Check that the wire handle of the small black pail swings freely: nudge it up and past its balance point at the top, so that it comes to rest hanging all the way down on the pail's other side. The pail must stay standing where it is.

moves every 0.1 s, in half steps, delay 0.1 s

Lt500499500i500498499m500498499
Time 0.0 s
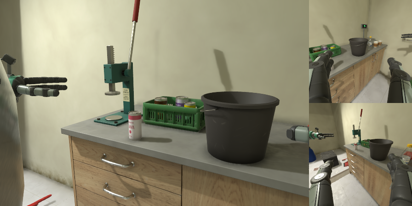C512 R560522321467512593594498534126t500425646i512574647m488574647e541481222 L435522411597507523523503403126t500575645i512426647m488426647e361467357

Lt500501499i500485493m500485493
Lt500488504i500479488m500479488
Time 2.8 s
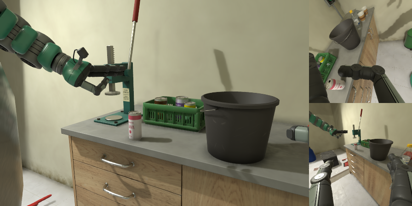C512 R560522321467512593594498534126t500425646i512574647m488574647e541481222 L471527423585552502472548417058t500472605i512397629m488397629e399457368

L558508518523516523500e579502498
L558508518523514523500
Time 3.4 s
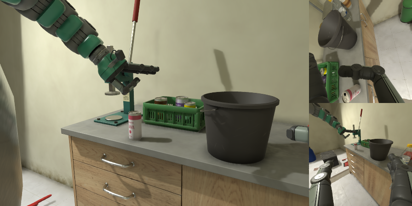C512 R560522321467512593594498534126t500425646i512574647m488574647e541481222 L490530429568573502444554438058t500472605i512397629m488397629e423459370

L550510515523516523500
L548510514523516523500
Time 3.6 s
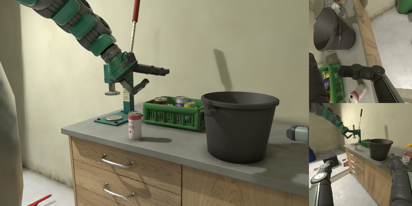C512 R560522321467512593594498534126t500425646i512574647m488574647e541481222 L496532430562579504435553446058t500472605i512397629m488397629e430460370

L545514512521516522500
L541514511520514519500
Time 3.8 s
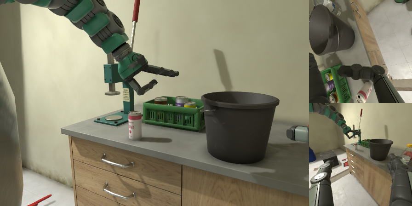C512 R560522321467512593594498534126t500425646i512574647m488574647e541481222 L501533432554584507427551455058t500472605i512397629m488397629e437462370

L535512510520514519500
L527510507517512516500
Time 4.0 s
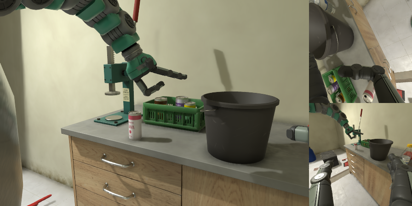C512 R560522321467512593594498534126t500425646i512574647m488574647e541481222 L505535433548587510421548463058t500472605i512397629m488397629e442465370

L519506506511508509500
L509504504507504505500
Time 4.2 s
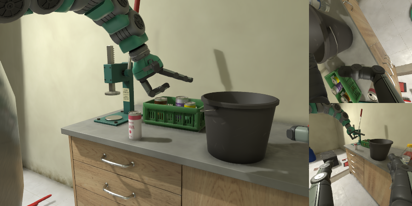C512 R560522321467512593594498534126t500425646i512574647m488574647e541481222 L508536434543589513416545469058t500472605i512397629m488397629e445467370

hold
hold
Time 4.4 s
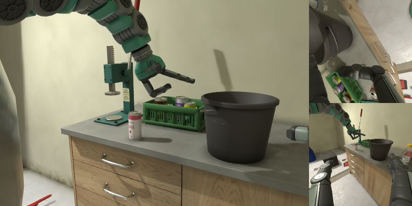C512 R560522321467512593594498534126t500425646i512574647m488574647e541481222 L509536434542590515415545471058t500472605i512397629m488397629e447467370

hold
hold
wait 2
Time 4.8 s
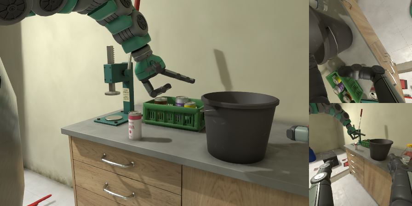C512 R560522321467512593594498534126t500425646i512574647m488574647e541481222 L509536434542589515415545471058t500472605i512397629m488397629e447467370

L497524501
L495550502
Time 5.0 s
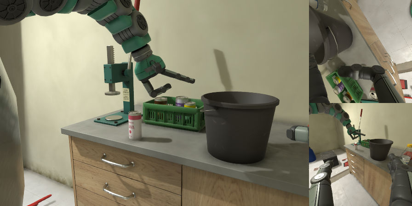C512 R560522321467512593594498534126t500425646i512574647m488574647e541481222 L508537434542589515415545471058t500472605i512397629m488397629e447467370

L493574506e517534501
L497586512e521544507
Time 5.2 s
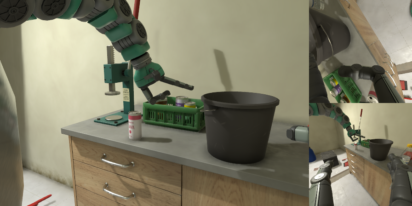C512 R560522321467512593594498534126t500425646i512574647m488574647e541481222 L508543435543589514415545471058t500472605i512397629m488397629e448469370

L497590518
L503584519
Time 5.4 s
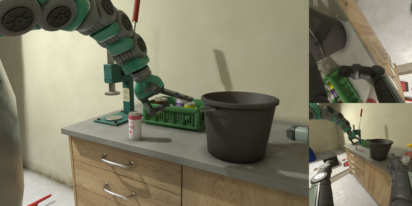C512 R560522321467512593594498534126t500425646i512574647m488574647e541481222 L507554436542589514415545471058t500472605i512397629m488397629e450474371

L517572520
L527558518501498498500
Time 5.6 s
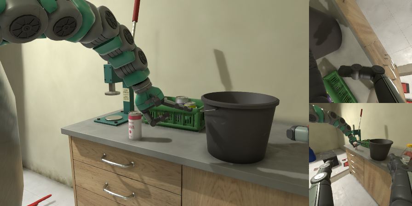C512 R560522321467512593594498534126t500425646i512574647m488574647e541481222 L508562439542589514415545471058t500472605i512397629m488397629e451478374

L536534513
L541512506
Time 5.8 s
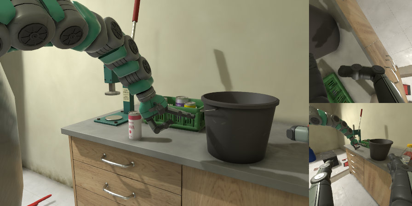C512 R560522321467512593594498534126t500425646i512574647m488574647e541481222 L512568440543589515416545470058t500472605i512397629m488397629e453483377

L533494503501500498500
L521480502
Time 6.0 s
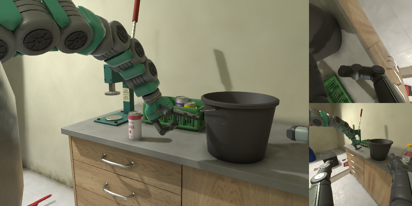C512 R560522321467512593594498534126t500425646i512574647m488574647e541481222 L516568441543589515416545471058t500472605i512397629m488397629e455485379

L506470507
L496464509
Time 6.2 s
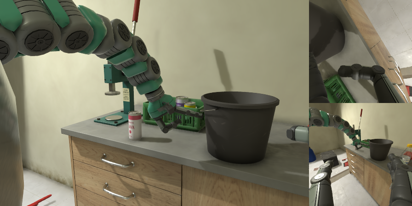C512 R560522321467512593594498534126t500425646i512574647m488574647e541481222 L518566441543589515416546470058t500472605i512397629m488397629e455485380

L492462508
L491462505i500497497
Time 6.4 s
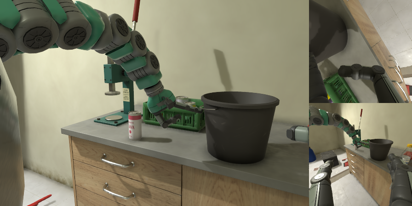C512 R560522321467512593594498534126t500425646i512574647m488574647e541481222 L517562442544589515416546470058t500472605i512397629m488397629e454483380

L493462501
L496462498
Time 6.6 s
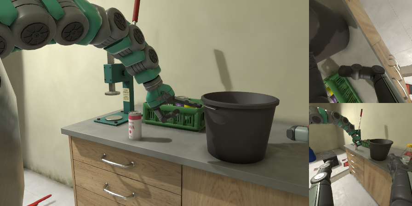C512 R560522321467512593594498534126t500425646i512574647m488574647e541481222 L516558443544589515416546470059t500472605i512396628m488397629e453481380

L500462496
L506462492i500498498
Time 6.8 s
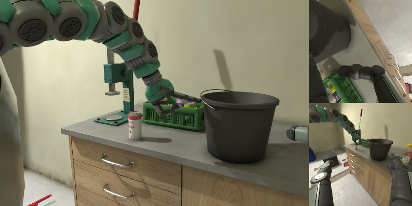C512 R560522321467512593594498534126t500425646i512574647m488574647e541481222 L516553442543589515416546470059t500472605i512395627m488397629e452479380

L514462488
L520462484
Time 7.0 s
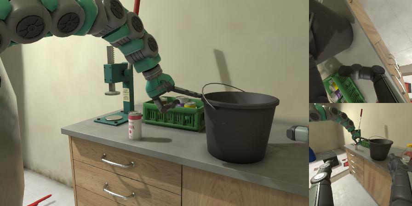C512 R560522321467512593594498534126t500425646i512574647m488574647e541481222 L517549441544589515416546470059t500472605i512395627m488397629e451477379

L524464480i500500499
L531466474i500502502
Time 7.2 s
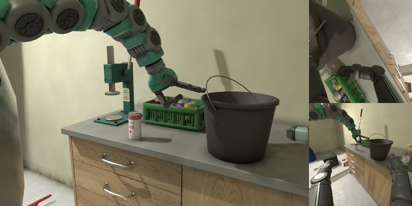C512 R560522321467512593594498534126t500425646i512574647m488574647e541481222 L519545439543589515416546470060t500472605i512394626m488397629e451475379

L535468469
L534474465
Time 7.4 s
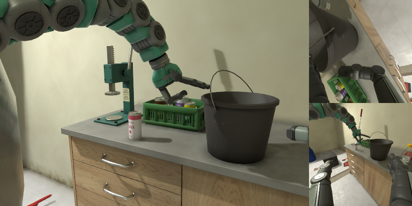C512 R560522321467512593594498534126t500425646i512574647m488574647e541481222 L523541436543589515416546470059t500472605i512395627m488397629e452474377

L532480461
L529484456
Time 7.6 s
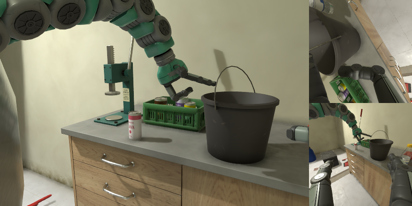C512 R560522321467512593594498534126t500425646i512574647m488574647e541481222 L526538432543589515416546470059t500472605i512396628m488397629e453473375

L530492454
L530500454e516508468
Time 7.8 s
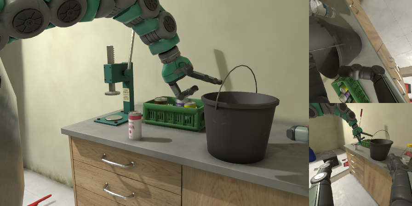C512 R560522321467512593594498534126t500425646i512574647m488574647e541481222 L530537427543589515416546470059t500472605i512396628m488397629e455472372

L528506460
L522508468
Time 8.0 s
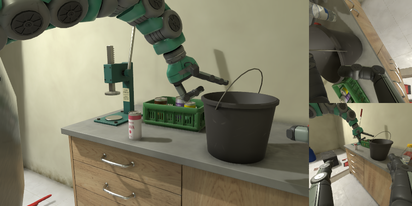C512 R560522321467512593594498534126t500425646i512574647m488574647e541481222 L533537422543589515416546470059t500472605i512396628m488397629e456473369

L512504481
hold
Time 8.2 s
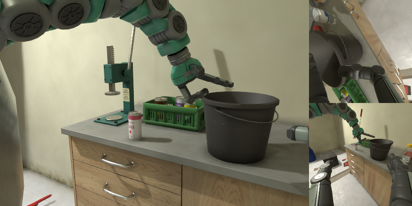C512 R560522321467512593594498534126t500425646i512574647m488574647e541481222 L535538419543589515416546470059t500472605i512396628m488397629e458474366

hold
hold
L490486493t500529530i500550519m500549518
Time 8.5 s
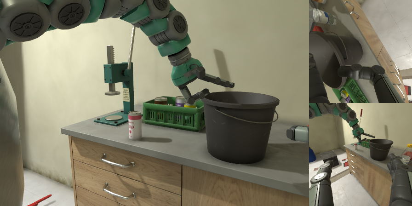C512 R560522321467512593594498534126t500425646i512574647m488574647e541481222 L535538419544589515416546470059t500472605i512396628m488397629e458474365

L476470485t500573541i500548520m500547519
L457458478499500502500t500582535i500535513m500534512
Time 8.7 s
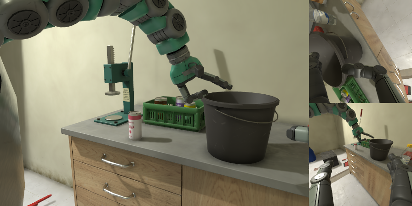C512 R560522321467512593594498534126t500425646i512574647m488574647e541481222 L534536418544589515416546471048t500483621i512418642m488418642e458473364

L443456471498500506500t500568514i500506501m500506501
L434458466t500543500i500491500m500491500
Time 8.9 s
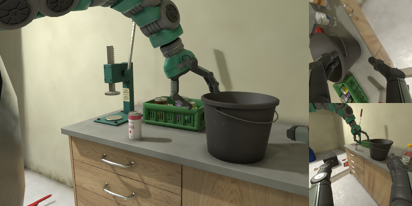C512 R560522321467512593594498534126t500425646i512574647m488574647e541481222 L528531415543589515416546470084t500540647i512439647m488439647e456469360

L429464463500500504500t500526498i500488500m500489500
L423470461500500506500t500516499i500490500m500490500
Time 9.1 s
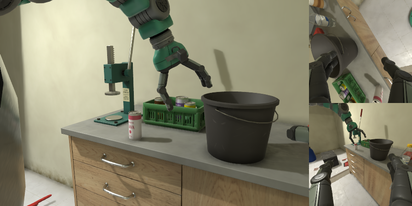C512 R560522321467512593594498534126t500425646i512574647m488574647e541481222 L521527411542589515416545470114t500565646i512433647m488433647e453465353

L422476458t500507500e471476440
L425482462498500506500t500502500
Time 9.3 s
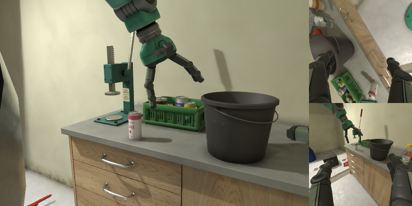C512 R560522321466512593594498534126t500425646i512574647m488574647e541481222 L512524407541590514415544470126t500575646i512426647m488427647e449461346

L432488467498500506500
L448492474
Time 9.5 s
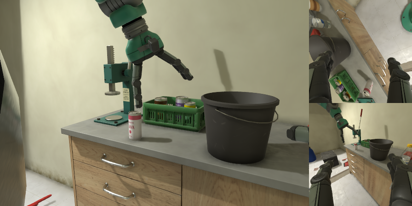C512 R560522321466512593594498534126t500425646i512574647m488574647e541481222 L504522403540590514415543470126t500575646i512426647m488425647e446459339

L463498484
L482500492
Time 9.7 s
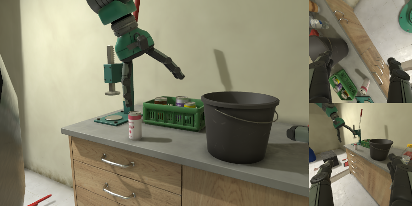C512 R560522321467512593594498534126t500425646i512574647m488574647e541481222 L499521400540591514414542470126t500575646i512426647m488426647e443457335

hold
hold
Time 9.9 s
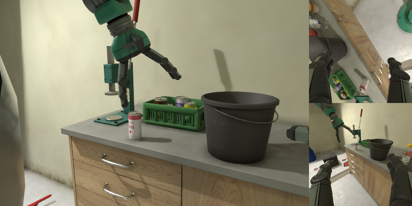C512 R560522321467512593594498534126t500425646i512574647m488574647e541481222 L498521399539591514414542470126t500575646i512426647m488426647e442457333

L500498500
hold
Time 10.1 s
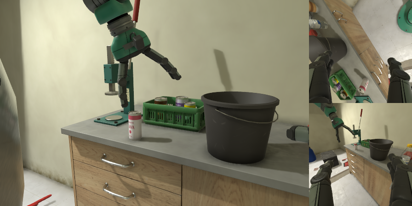C512 R560522321467512593594498534126t500425646i512574647m488574647e541481222 L498521399539591514414541470126t500575646i512426647m488426647e442457333

hold
hold
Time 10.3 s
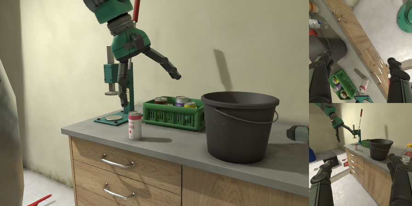C512 R560522321467512593594498534126t500425646i512574647m488574647e541481222 L498521399539591514414541470126t500575646i512426647m488426647e442457333

hold
hold
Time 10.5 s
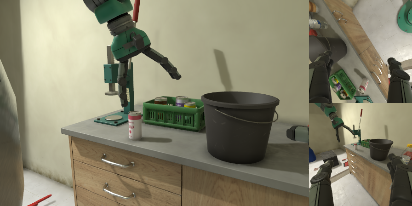C512 R560522321467512593594498534126t500425646i512574647m488574647e541481222 L498521399539591514414541470126t500575646i512426647m488426647e442457333

hold
hold
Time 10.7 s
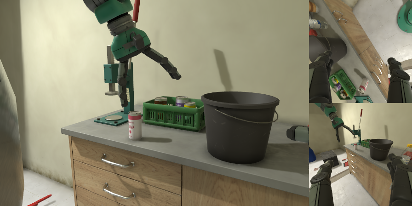C512 R560522321467512593594498534126t500425646i512574647m488574647e541481222 L498521399539591514414541470126t500575646i512426647m488426647e442457333

hold
hold
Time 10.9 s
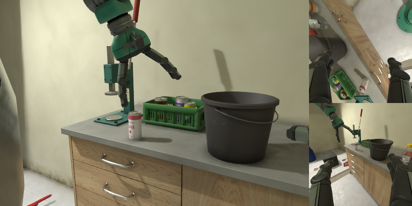C512 R560522321467512593594498534126t500425646i512574647m488574647e541481222 L498521399539591514414541470126t500575646i512426647m488426647e442457333

done
